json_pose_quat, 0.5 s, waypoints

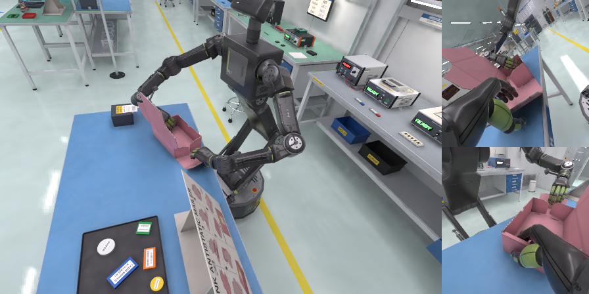R 408 -152 34, -51 -14 -85, -29 96 2, 6, tips 14 47 123, 20 69 125, 4 67 124, -12 64 121, -29 66 109. L 404 205 33, 4 -40 -91, -9 91 -40, 48, tips 15 -15 125, 21 -78 125, 4 -78 125, -12 -79 121, -28 -81 109. Base. Camera 809 883 855, -44 -59 -67, -84 54 8
{"right": {"position": [0.408, -0.152, 0.034], "rotation": [0.274, 0.146, -0.950, 0.033], "gripper": 0.006, "thumb": [0.014, 0.047, 0.123], "index": [0.020, 0.069, 0.125], "middle": [0.004, 0.067, 0.124], "ring": [-0.012, 0.064, 0.121], "little": [-0.029, 0.066, 0.109]}, "left": {"position": [0.404, 0.205, 0.033], "rotation": [0.013, -0.049, 0.977, -0.206], "gripper": 0.048, "thumb": [0.015, -0.015, 0.125], "index": [0.021, -0.078, 0.125], "middle": [0.004, -0.078, 0.125], "ring": [-0.012, -0.079, 0.121], "little": [-0.028, -0.081, 0.109]}, "base": [0.000, 0.000, 0.000]}

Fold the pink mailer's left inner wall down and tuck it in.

{"right": {"position": [0.402, -0.156, 0.026], "rotation": [0.300, 0.139, -0.943, 0.035], "gripper": 0.000, "thumb": [0.017, 0.055, 0.120], "index": [0.021, 0.065, 0.124], "little": [-0.028, 0.066, 0.109]}, "left": {"position": [0.408, 0.166, 0.046], "rotation": [0.013, -0.052, 0.982, -0.182], "gripper": 0.049, "middle": [0.004, -0.079, 0.125]}}
